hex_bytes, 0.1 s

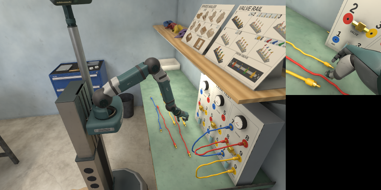R 273 852 974, -1 97 24, 100 0 3, 22, tips 16 21 125, 15 73 125, 6 43 74. Base. Camera 909, -3 52 86, 100 6 0

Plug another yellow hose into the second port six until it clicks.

81A8158158058007F0C998038308007FF7DE803800800800800800800
